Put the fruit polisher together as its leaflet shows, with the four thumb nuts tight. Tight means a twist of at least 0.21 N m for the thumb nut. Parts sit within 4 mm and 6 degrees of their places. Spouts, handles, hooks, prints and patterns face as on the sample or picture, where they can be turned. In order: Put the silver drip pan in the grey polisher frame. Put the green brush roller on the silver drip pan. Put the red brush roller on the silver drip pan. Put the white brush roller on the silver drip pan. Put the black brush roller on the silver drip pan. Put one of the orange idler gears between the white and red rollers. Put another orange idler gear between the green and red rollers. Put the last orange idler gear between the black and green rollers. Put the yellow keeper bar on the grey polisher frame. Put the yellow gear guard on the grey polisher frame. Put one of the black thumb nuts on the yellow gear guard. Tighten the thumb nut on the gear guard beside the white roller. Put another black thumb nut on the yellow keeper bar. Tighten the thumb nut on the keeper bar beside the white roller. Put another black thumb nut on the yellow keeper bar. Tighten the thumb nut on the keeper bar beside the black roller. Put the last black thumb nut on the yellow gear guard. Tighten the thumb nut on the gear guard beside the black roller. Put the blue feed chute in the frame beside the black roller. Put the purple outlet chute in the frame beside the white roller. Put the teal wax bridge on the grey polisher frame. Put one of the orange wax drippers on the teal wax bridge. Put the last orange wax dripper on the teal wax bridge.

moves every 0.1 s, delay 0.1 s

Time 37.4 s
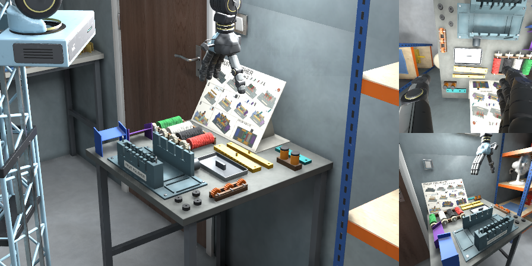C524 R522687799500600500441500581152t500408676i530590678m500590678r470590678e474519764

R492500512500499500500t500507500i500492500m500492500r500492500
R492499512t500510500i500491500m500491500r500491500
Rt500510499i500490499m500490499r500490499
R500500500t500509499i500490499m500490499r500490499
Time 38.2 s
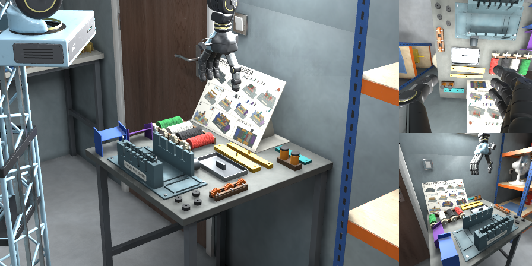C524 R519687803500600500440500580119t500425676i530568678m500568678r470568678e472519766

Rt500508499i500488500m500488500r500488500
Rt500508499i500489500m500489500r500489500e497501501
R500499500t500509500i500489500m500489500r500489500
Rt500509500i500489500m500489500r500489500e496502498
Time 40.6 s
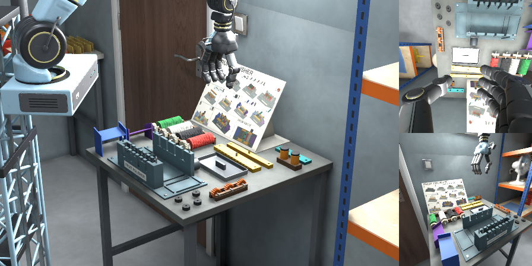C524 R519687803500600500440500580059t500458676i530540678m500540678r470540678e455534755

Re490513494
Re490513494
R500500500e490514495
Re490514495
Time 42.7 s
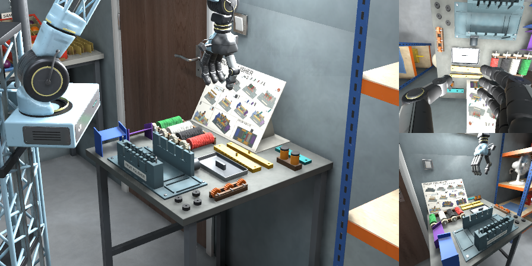C524 R519689803500600500440500580059t500458676i530540678m500540678r470540678e444551749

R500519500e500519500
R500523500e501522501
R500528500e503524501
R500526500e502523501
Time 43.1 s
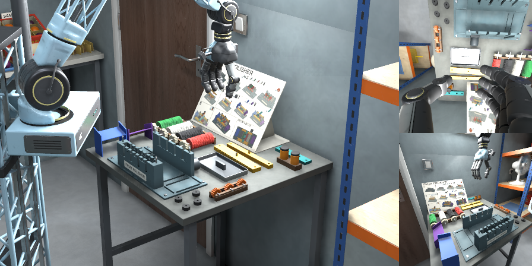C524 R519697803500600500440500580059t500458676i530540678m500540678r470540678e444558749

R500523500e501522500
R500519500e499521499
R500522499e500522500
R500522499e500522500
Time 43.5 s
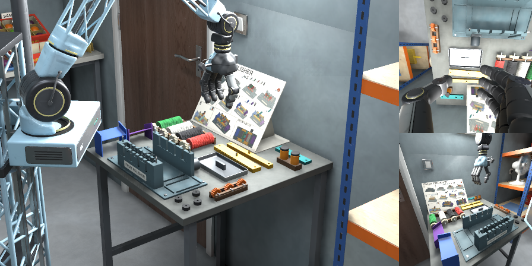C524 R519707803500600500440500580059t500458676i530540678m500540678r470540678e445567749

R500523500e500522500
R500521500e499522500
R500522500e500523500
R500523500e500523500
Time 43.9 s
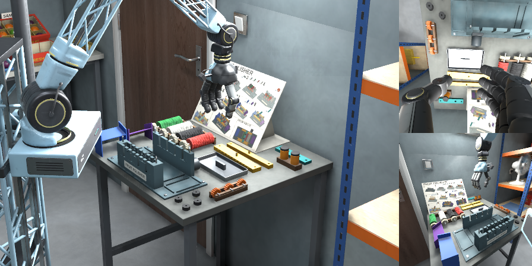C524 R519716803500600500440500580059t500458676i530540678m500540678r470540678e445576749

R500522500e500523500
R500522500e500523500
R500523500e500523500
R499523499e500523500
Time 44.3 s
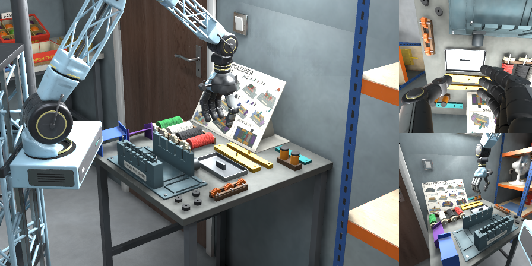C524 R519725803500600500440500580059t500458676i530540678m500540678r470540678e445585749

R499522500e500522500
R500521500e500522500
R500522500e500522500
R500523500e500522500
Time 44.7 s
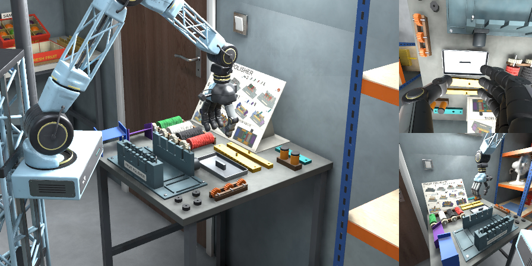C524 R519734803500600500440500580059t500458676i530540678m500540678r470540678e445594749

R500521500e500522500
R500521499e500522500
R500521499e500522500
R500521500e500522500
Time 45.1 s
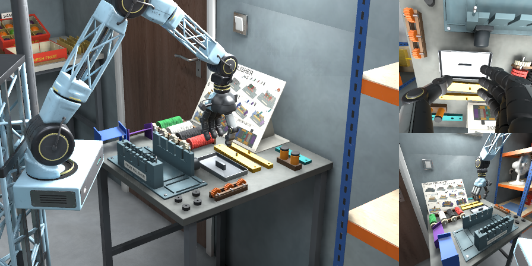C524 R519743803500600500440500580059t500458676i530540678m500540678r470540678e445603749

R500521500e500522500
R500521500e500522500
R500519499e498521499
R500514500e497518499
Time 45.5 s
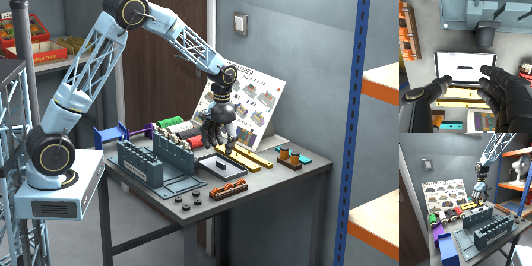C524 R519752803500600500440500580059t500458676i530540678m500540678r470540678e445612749

R500509500e498512499
hold
hold
hold
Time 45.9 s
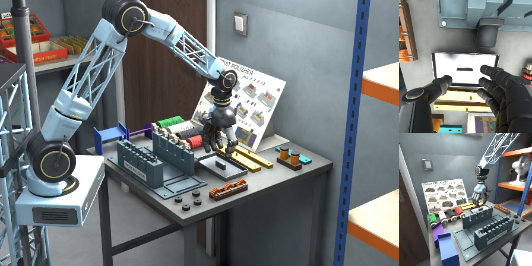C524 R519755803500600500440500580059t500458676i530540678m500540678r470540678e444618749

hold
R499507499
R499513498
R500522497
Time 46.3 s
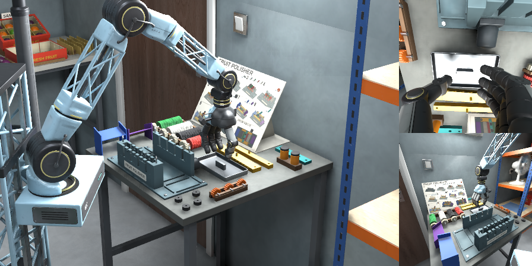C524 R519757803500600500440500580059t500458676i530540678m500540678r470540678e444618749

R501525497
R500523498
R500516500
R499510500
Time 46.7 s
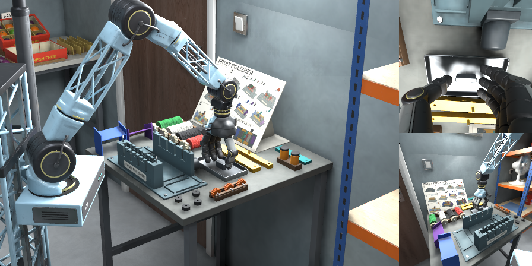C524 R519766802500600500440500580059t500458676i530540678m500540678r470540678e448621750

R500506500
R500503500
hold
hold
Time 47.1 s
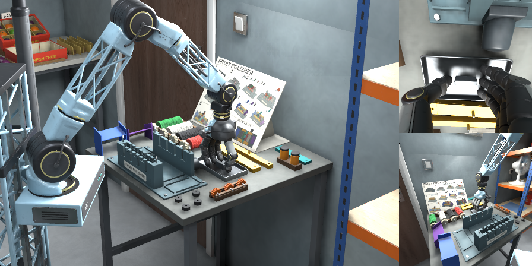C524 R519768802500600500440500580059t500458676i530540678m500540678r470540678e450622751

hold
Rt500504500i500497500m500497500r500497500
Rt500505500i500495500m500495500r500495500
Rt500505500
Rt500505500i500495500m500495500r500495500
Rt500505500i500495500m500495500r500495500
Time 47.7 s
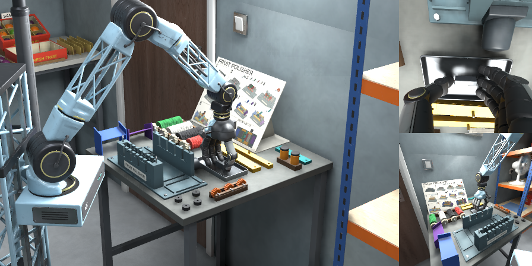C524 R519768802500600500440500580051t500462676i530536678m500536678r470536678e450622751

Rt500505500i500495500m500495500r500495500
Rt500501500i500495500m500500499r500495500
Ri500495500r500495500
Ri500495500r500495500
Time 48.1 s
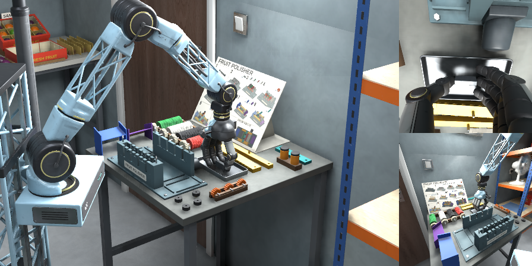C524 R519768802500600500440500580048t500464676i530530678m500535678r470530678e450622751

Ri500495500r500495500
Ri500495500m500501500r500495500
Ri500495500r500495500
Ri500495500r500495500
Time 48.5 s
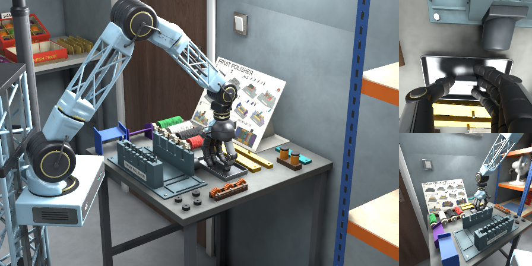C524 R519768802500600500440500580049t500464676i530525678m500536678r470525678e450622751

Ri500495500r500495500
Ri500495500r500495500
Ri500495500r500495500
Ri500495500r500495500
